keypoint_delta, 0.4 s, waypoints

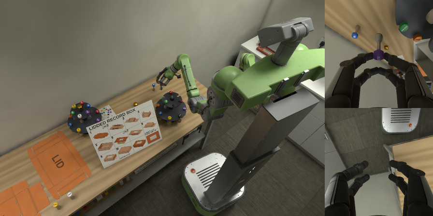R 594 1176 1138, 0 100 0, -90 0 -44, 46, tips 18 -31 146, 18 31 147, -18 31 147, -18 -31 147. L 23 1122 1106, -59 81 -1, 3 1 -100, 16, tips 19 15 146, 18 -17 146, -18 -6 141, -18 4 141. Base. Camera 1324, 3 79 61, 100 -4 0

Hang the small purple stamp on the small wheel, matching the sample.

R500500500504500501496500497t500500500i500500500m500500500r500500500 L635477427498500544508500514t500471484i500541475m500527482r500473482 B500500500
